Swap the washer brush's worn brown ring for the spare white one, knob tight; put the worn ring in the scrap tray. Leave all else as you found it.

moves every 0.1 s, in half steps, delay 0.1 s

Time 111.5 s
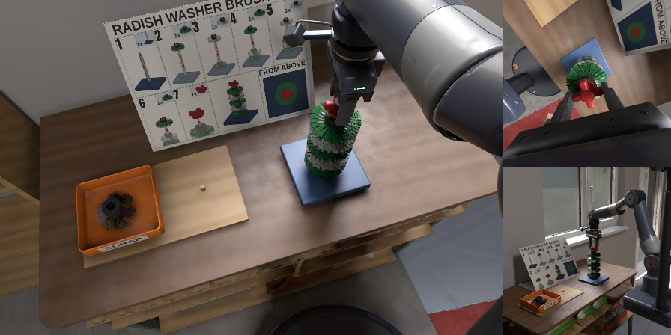C562 R530623344500600500494500600053e542534265

R502498499
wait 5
R502498499500542500500
R502498499500588500500
R502498499500604500500
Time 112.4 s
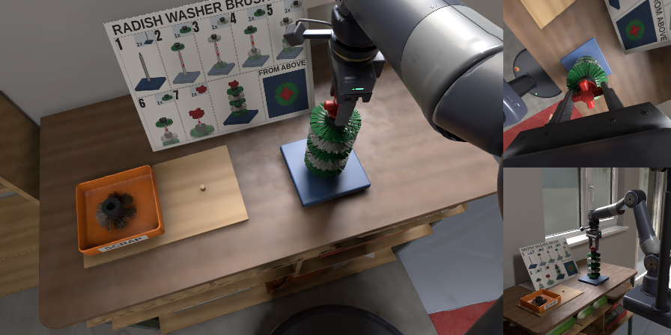C562 R530623344500600500515500599053e542534265

R502498499501606502500
R500498497501606502500
R500498497501608502500
R500500497501606502500
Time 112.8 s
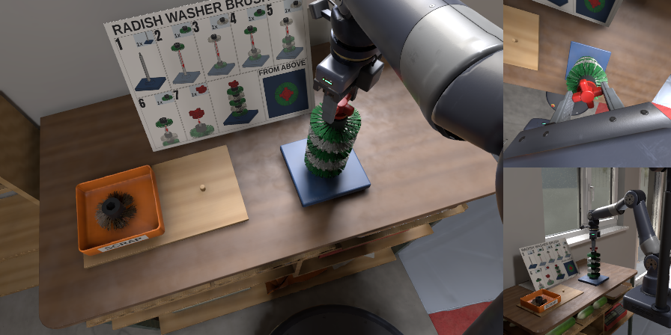C562 R530623344500600500581500558053e542534265

R500500497501604502500
R500500497501606502500
R500500497503608500500
R500500497503606500500
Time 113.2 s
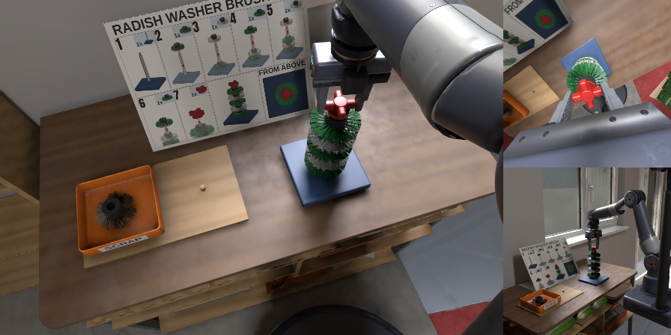C562 R530623344500600499599500483053e542534265

R500500497503606500500
R500500497503606500500
R500500497503606500500
R499500498503606500500
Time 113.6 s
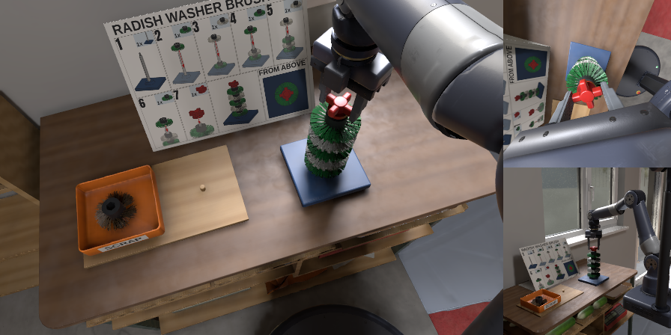C562 R530623344500600499557499418053e542534265

R499500498503606500500
R499500498502606499500
R499500498502604499500
R499500498502606499500
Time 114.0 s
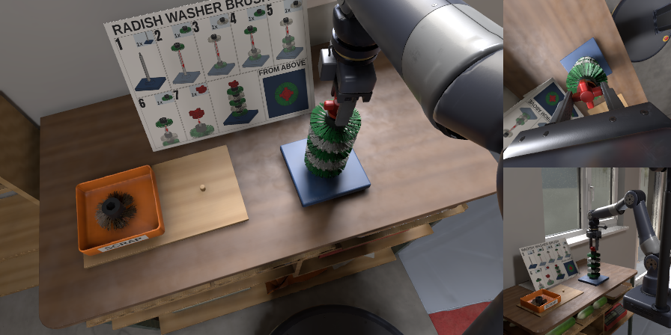C562 R530623344500600499481499402053e542534265

R499500498502606499500
R500500500502606499500
R500500500502600499500
R500500500502564499500
